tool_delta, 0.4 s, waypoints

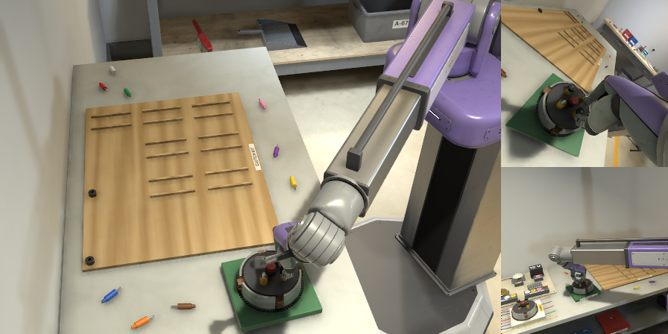R 65 898 721, 0 100 0, -20 0 98, 0, tips 16 34 122, 16 60 122, 7 33 70, -8 28 64, -17 31 57. Base. Camera 1847, 0 67 74, 100 0 0

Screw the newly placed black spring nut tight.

R500500496501500454501t500498500i501502500m500500500r500500498l500500501 B500500500
